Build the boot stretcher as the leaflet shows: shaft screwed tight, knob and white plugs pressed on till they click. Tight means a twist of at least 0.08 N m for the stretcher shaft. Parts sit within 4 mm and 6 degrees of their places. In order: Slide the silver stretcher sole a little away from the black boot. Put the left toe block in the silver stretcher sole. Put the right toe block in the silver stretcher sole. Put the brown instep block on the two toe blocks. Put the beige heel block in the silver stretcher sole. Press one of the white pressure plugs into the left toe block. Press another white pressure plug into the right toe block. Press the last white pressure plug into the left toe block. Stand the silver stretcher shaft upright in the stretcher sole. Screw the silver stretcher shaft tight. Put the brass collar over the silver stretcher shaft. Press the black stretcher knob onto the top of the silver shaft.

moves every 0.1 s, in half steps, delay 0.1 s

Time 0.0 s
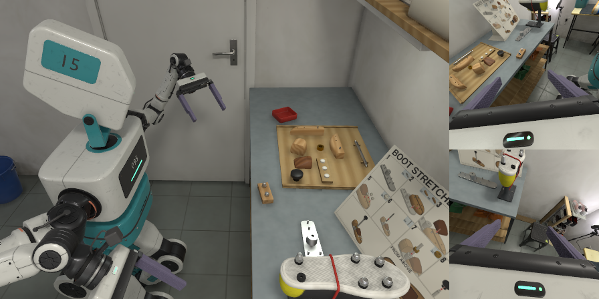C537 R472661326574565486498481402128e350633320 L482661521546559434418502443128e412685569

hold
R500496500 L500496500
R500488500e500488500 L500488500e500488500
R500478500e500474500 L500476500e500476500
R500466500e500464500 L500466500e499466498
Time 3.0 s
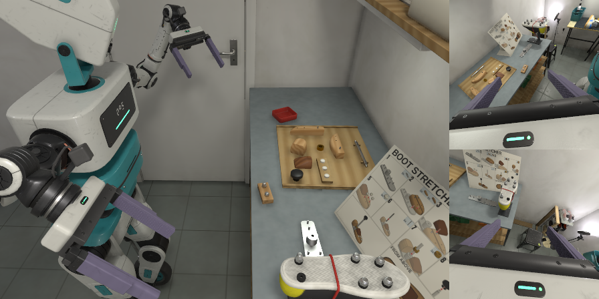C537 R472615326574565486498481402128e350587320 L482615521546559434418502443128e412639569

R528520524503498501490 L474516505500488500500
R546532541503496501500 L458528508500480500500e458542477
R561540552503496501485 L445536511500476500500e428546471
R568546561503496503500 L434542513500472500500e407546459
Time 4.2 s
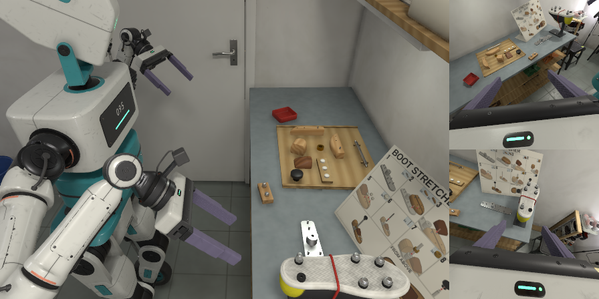C537 R504637353572569495505488401092e409622303 L455631526569559459448502415128e374657546

R571556562505496502493 L496504501
R571556562504496501500 L500500500500500500500
R568560561504496501494 L500500500
R568560559504494501500
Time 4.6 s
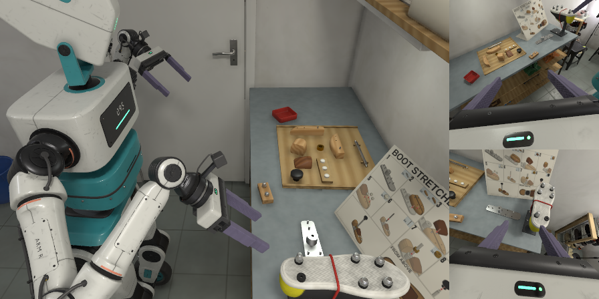C537 R519650367571570499508491401079e428635314 L454632527570559460449502414128e370657543

R568562559504494501493
R568564559504496501500
R565564557504496501494
R564564556504496501500
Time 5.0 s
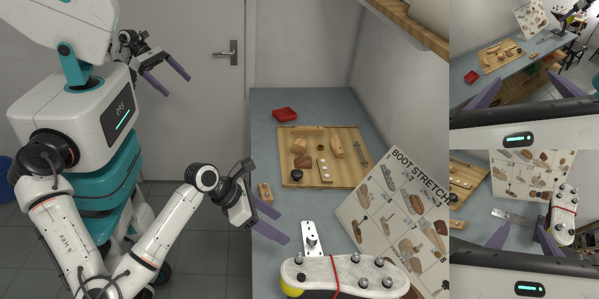C537 R534663380570572504511494401066e439644325 L454632527570559460449502414128e370657543

R566566555505496502494
R566566555505496502500
R564564554504496501494
R561564552504496501500
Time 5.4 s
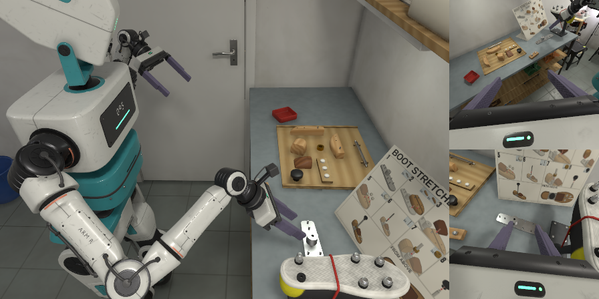C537 R548678392568573508514497401054e447649338 L454632527570559460449502414128e371657543

R557556546504496501500
R544544533
R528528520
R513512508
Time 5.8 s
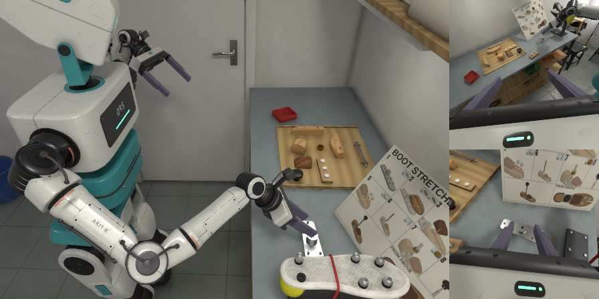C537 R559689402567574510516499401054e453651350 L454632527570559460449502414128e371657543

R504502499502500499503
hold
hold
hold
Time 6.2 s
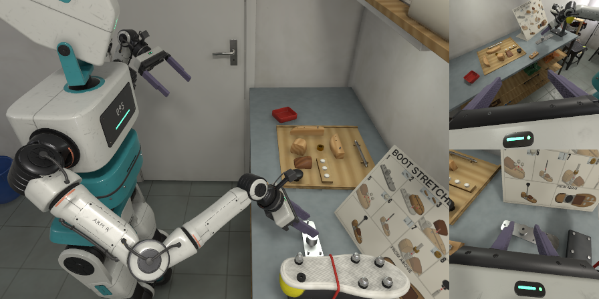C537 R559689402567573511516500401055e454651351 L454632526570559460449502414128e371657543

R500500500500500500495
hold
hold
R506512500
R513526502
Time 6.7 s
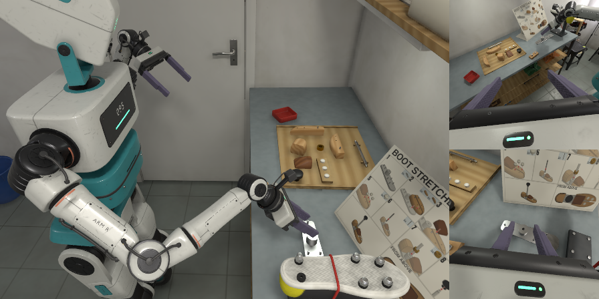C537 R559690402567573511516500401052e454651351 L454632527570559460449502414128e371657543

R515538501
R515540501
R513538500
R509534501
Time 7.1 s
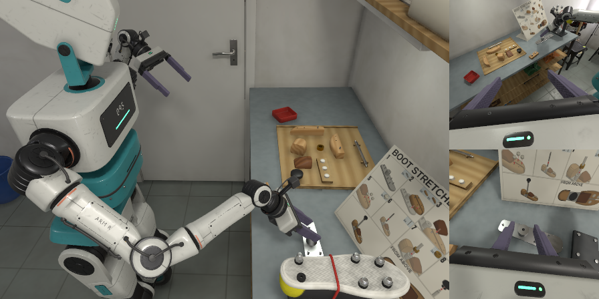C537 R563697402567573511516500401052e454652354 L454632527570559460449502414128e371657543

R504532501
R503528501
R503516501
hold
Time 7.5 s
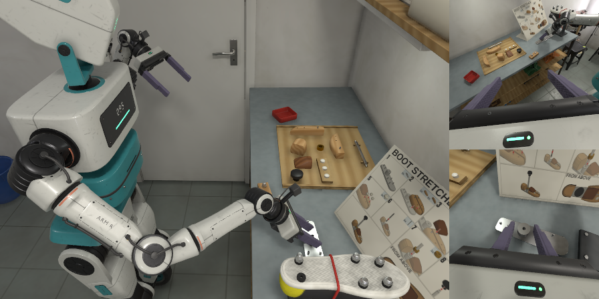C537 R564704402567573511516500401052e454653357 L454632527570559460449502414128e371657543

hold
R500498500500500500460
R499500498500500500460
R500500500500500500460
R500500500500500500460
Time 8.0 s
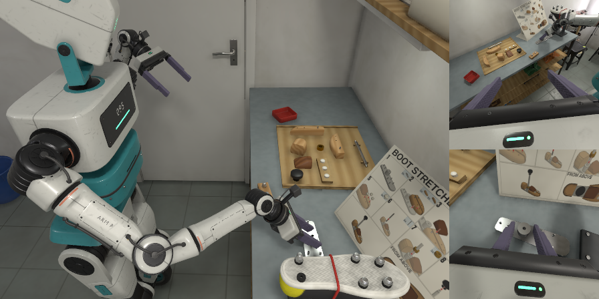C537 R564704402567573511516500401040e454654357 L454632527570559460449502414128e371657543

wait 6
R501500502
R500500506
R502500512
R502500516
R502500518
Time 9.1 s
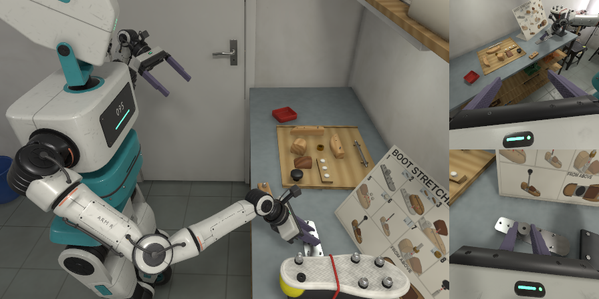C537 R564704403567573511516500401033e454654357 L454632526570559460449502414128e371657543

R500500519
R500500517
R501500521
R499500522
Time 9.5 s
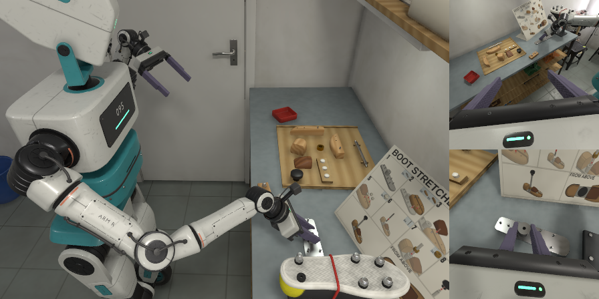C537 R565704405567574511516500401033e455653359 L454632526570559460449502414128e371657543

R500500523
R501500521 L501500502
R500500519
R500500519
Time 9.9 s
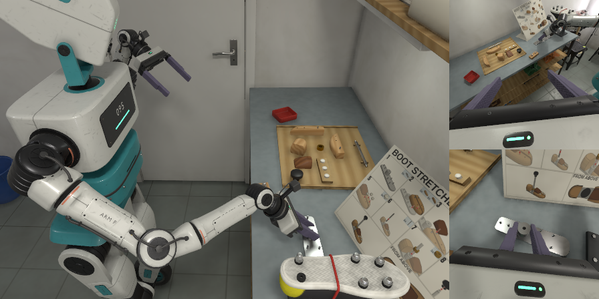C537 R565704408567573510516500401033e456653361 L454632527570559460449502414128e371657543

R501500521
R499500522
R501500521
R500500519 L500500500
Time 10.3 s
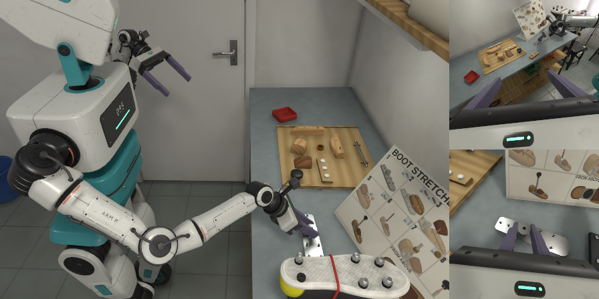C537 R565704410567573510516500401033e456653362 L454632527570559460449502414128e371657543

R501500521e506492504
R500500519e504492501
hold
hold
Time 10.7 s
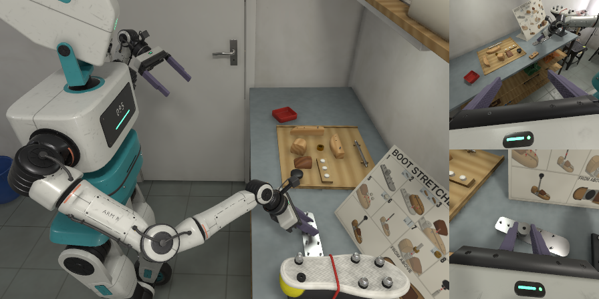C537 R565704412567573511516500401033e457652363 L454632526570559460449502414128e371657543

hold
R500500500500500500500
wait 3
R501500502500500500519
hold
hold
R500500500
hold
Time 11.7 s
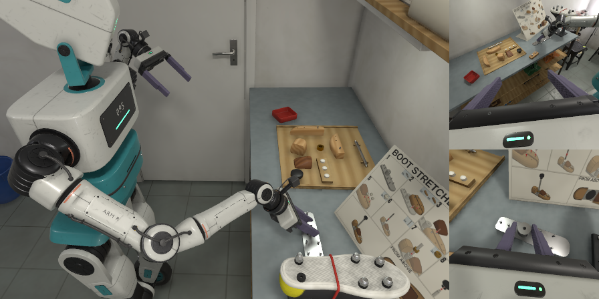C537 R565704412567573511516500401051e457652363 L454632527570559460449502414128e371657543

hold
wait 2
R499486504500498500500
R499468509
R500446506
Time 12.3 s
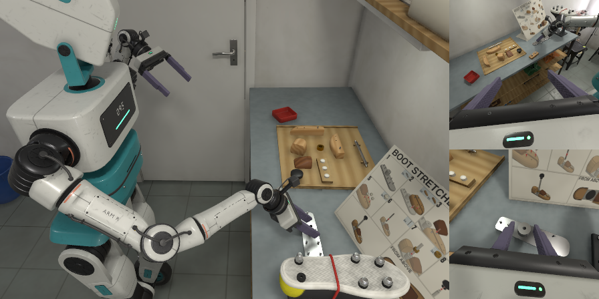C537 R565703412567573511516500401052e457652363 L454632527570559460449502414128e371657543

R501434502
R500426500
R500428500
R500444500
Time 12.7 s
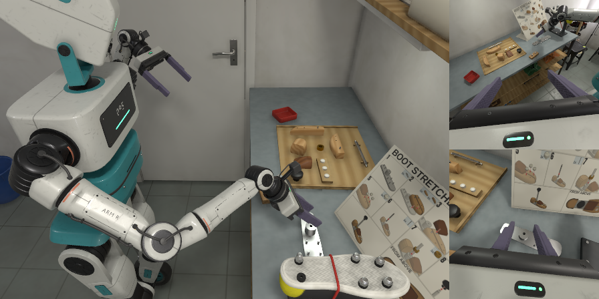C537 R565690413567573511517500401052e460648361 L454632527570559460449502414128e371657543

R500464500
R500484500
hold
R502498499
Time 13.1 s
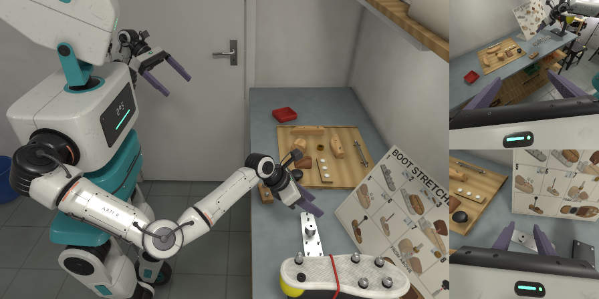C537 R565681413567573511517500401052e461645360 L454632527570559460449502414128e371657543

hold
R500500500
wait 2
R500502500
hold
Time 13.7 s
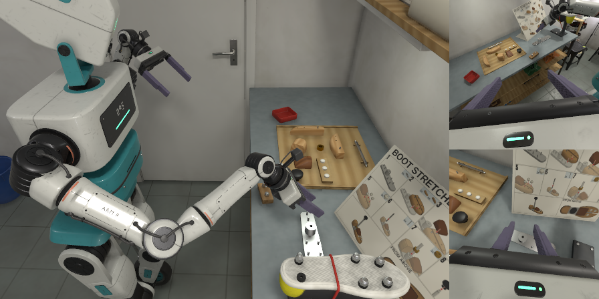C537 R565681413567573511517500401052e461644360 L454632527570559460449502414128e371657543

hold
hold
B500500502
B500500508
B500500518
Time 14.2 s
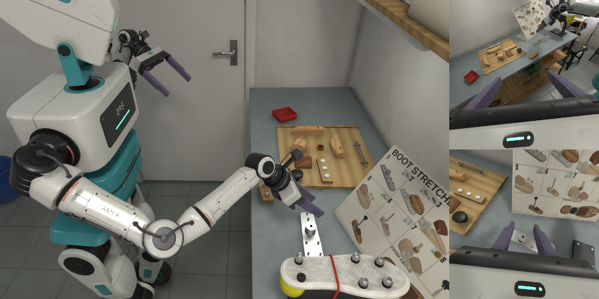C537 R565681413567573511517500401052e461645360 L454632527570559460449502414128e370657543

B500500528
R499500503 B500500537
L498500501 B500500544
R499500503 B500500552
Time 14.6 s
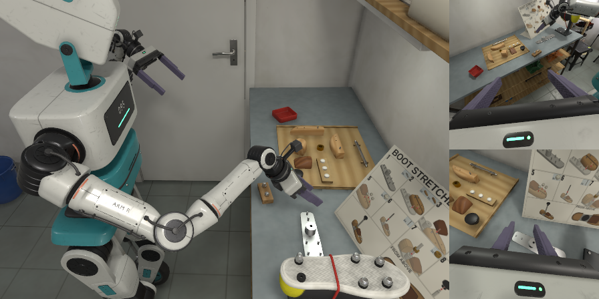C537 R567681427566573517525500403052e467645366 L447632531573559466456502410128e362657541

B500500559
R501498502 B500500566
B500500571
L498500501 B500500575
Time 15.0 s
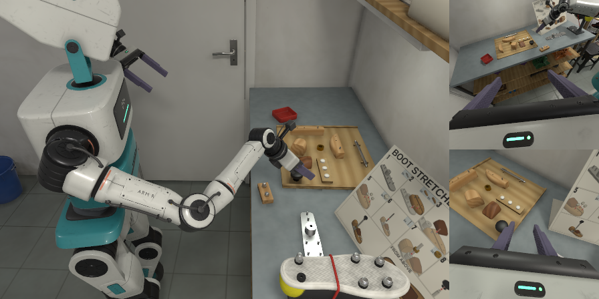C537 R566681458562573528541500409052e479644381 L430632540578559479473502404128e345657535

R498500501 B500500578
B500500580
B500500581
R500500500 B500500581
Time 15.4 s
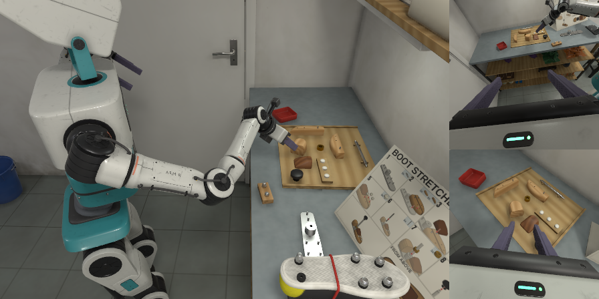C537 R557681499554573541561500421052e491644403 L405632546581559498496502400128e324657521

B500500579
B500500576
B500500573
B500500569
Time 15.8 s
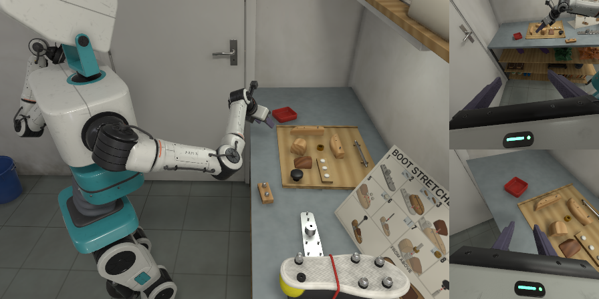C537 R538681537542573553578500438052e497644428 L379632547579559517520502402128e307657503

B500500563
B500500557
R502500499 L503500501 B500500549
B500500541
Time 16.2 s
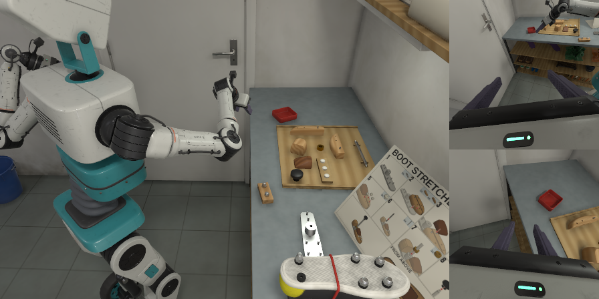C537 R516681564531573560589500454052e497644449 L359632543574559532538502408128e296657486

B500500533
R501500497 B500500524
B500500514
R503500497 L503500501
